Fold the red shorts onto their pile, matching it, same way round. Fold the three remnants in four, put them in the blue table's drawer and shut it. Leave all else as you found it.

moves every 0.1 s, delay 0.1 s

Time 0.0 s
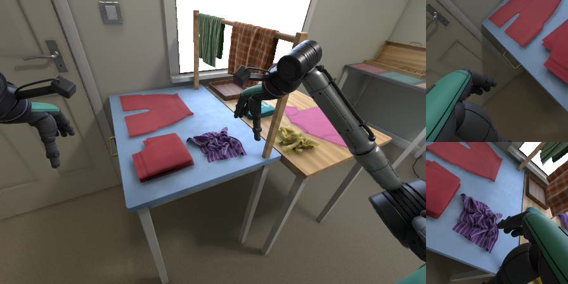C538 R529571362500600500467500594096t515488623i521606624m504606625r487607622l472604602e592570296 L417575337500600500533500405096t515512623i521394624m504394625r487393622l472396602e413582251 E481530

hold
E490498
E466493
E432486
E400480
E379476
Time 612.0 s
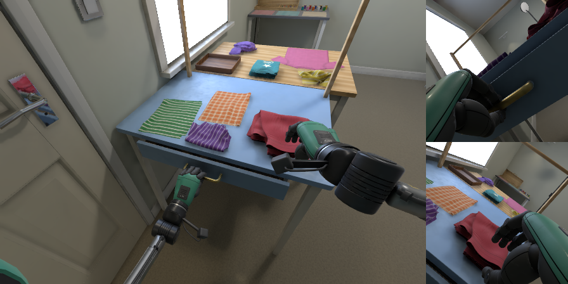C544 R547587331495590544512457589040t515519624i521574625m504574625r487575622l473577609e617560239 L487644351530555578479584450000t516456622i521447625m503451624r488445621l472441609e438607230 E514536

L492498477
L491498475
L491498475500500499500
L491498475
L491498475
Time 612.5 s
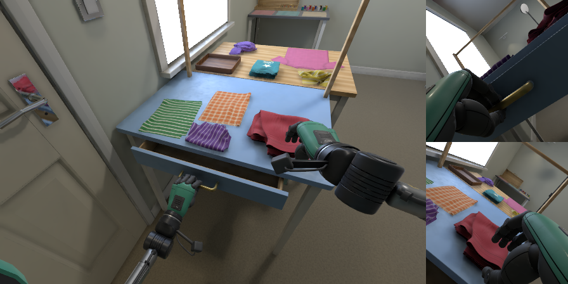C544 R547587331495590544512457589040t515519624i521574625m504574625r487575622l473577609e618560239 L483644342531555578479584450000t516456622i521447625m503451624r488445621l472441609e435605222 E514536

L491498475
L491498475t503469482m502508496l501506499
L492498475
L492499475
L492499475
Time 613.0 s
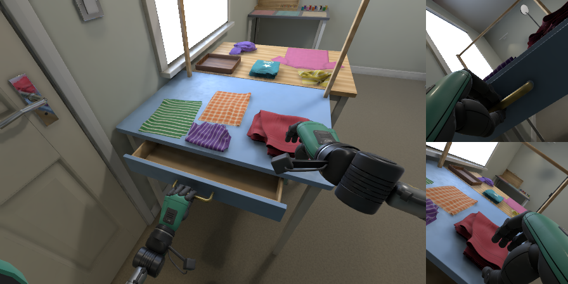C544 R547587331495590544512457589040t515519624i521574625m504574625r487575622l473577609e618560239 L479643332530555578479584450000t516456622i521447625m506451625r488445621l473441610e432602213 E514536

L492499475
L492499475l501507498
L492499475
L492499474
L492499475
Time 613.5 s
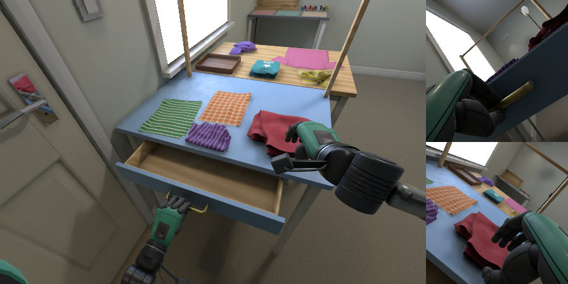C544 R547587331495590544512457589040t515519624i521574625m504574625r487575622l473577609e618560239 L475643322530554578479584450000t516456622i521447625m506451625r488445621l473441610e429598205 E514536

L495499482
hold
hold
hold
L498499489l502507498
L496499484
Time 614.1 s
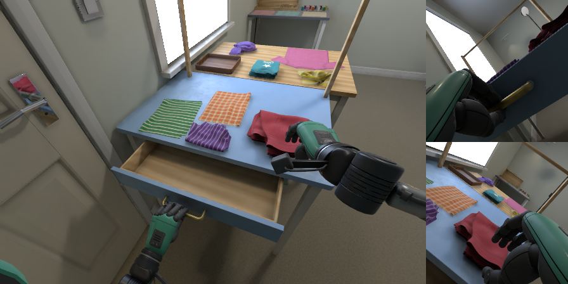C544 R547587331495590544512457589040t515519624i521574625m504574625r487575622l473577609e618560239 L474643318530554578479584450000t516456622i521447625m506451625r488445621l473441610e428595201 E514536

L495499481
L495499481
L495499481
L495499481
L495499481e491490492
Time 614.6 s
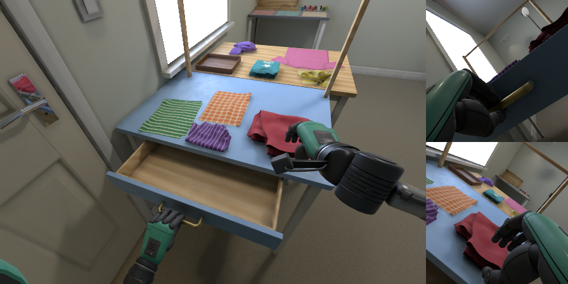C544 R547587331495590544512457589040t515519624i521574625m504574625r487575622l473577609e618560239 L471643312530554578479584450000t516456622i521447625m506451625r488445621l473441610e427592197 E514536

L495499482e489490493
L495499483e491491493
L496499483e492492493
L496499484e492492494
L496500484e493492494
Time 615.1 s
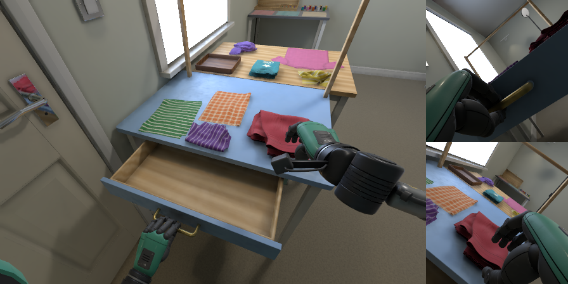C544 R547587331495590544512457589040t515519624i521574625m504574625r487575622l473577609e618560239 L469643306530554578479584450000t516456622i521447625m506451625r488445621l473441610e422589195 E514536

L496500484e495491493
L496499484e497492493
Le499494494
L499500491
hold
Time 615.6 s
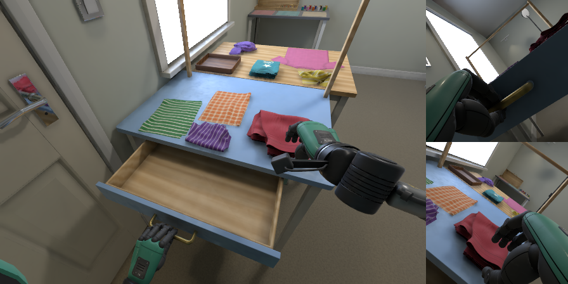C544 R547587331495590544512457589040t515519624i521574625m504574625r487575622l473577609e618560239 L467643302530554578479584450000t516456622i521447625m506451625r488445621l473441610e420586193 E514536

Lt504470483i498522490m499509495l503507497
Lt502476488i498517493m499507496r500503499l502505498
L500500496t501492497i500506498m500502499r500501500l500502500
L500500498t500501500i500500499m501500500r500499500l500500501
L500500498500500499500t500501500i498499499m501499500l500499500
Lt500502500i499499500m501498500r500498500l500498500
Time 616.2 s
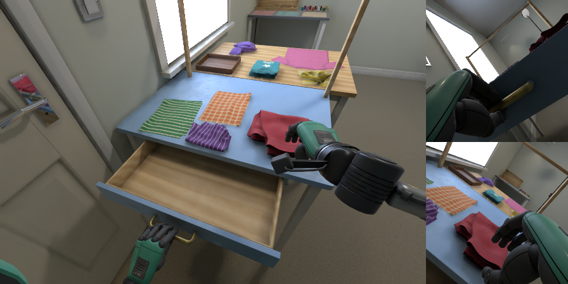C544 R547587331495590544512457589040t515519624i521574625m504574625r487575622l473577609e618560240 L467643302531554578480584450000t516458623i522445626m506450625r488443621l473440610e420586193 E514536

Lt500502500i499499500m500498500r500498500l500498500
Lt499507500i499495500m500492500r500495500l501497499
Lt499513501i500489499m499484499r500487500l500491499
Lt499514502i499485499m499483499r500489500l500492499
Li500491500m498489500r500491500l499493500
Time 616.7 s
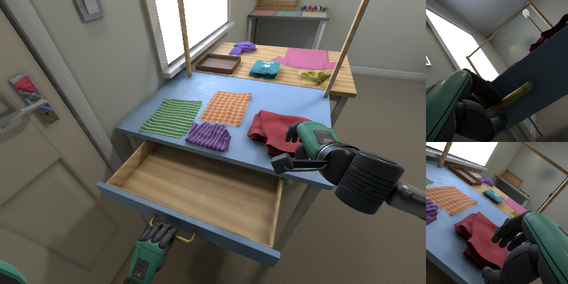C544 R547587331495590544512457589040t515519624i521574625m504574625r487575622l473577609e618560240 L467644301531554578480584450015t515467623i521437625m506438625r488434622l474433609e420586194 E514536

Lt500506501r500498500
Li500501501m499500501r500501500
hold
Li500501500m500501500
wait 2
L498495494
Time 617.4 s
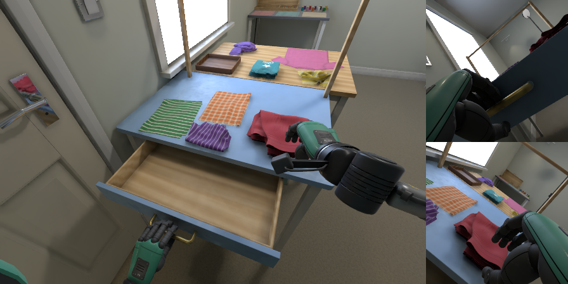C544 R547587331495590544512457589040t515519624i521574625m504574625r487575622l473577609e618560240 L467644301531554578480584450029t515475625i521431625m504431625r488431621l473429609e420586194 E514536

L495491488
L494490486
L495488487
L496480492497500501500
L497471497495500502500
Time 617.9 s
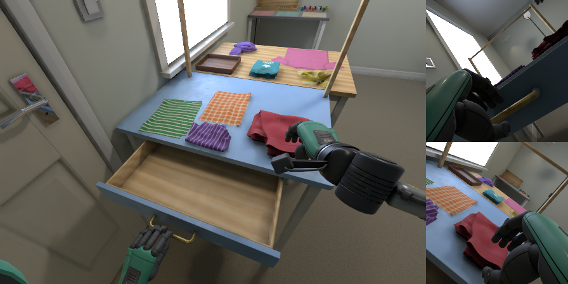C544 R547587331495590544512457589040t515519624i521574625m504574625r487575622l473577609e618560240 L465638296531555578480584449029t515475625i521431625m504431625r488431621l473429609e418581189 E514536

L497466500494500502500
L497466503494500502500
L499469515494500503500
L502472528495501503500
L503473535495501502500
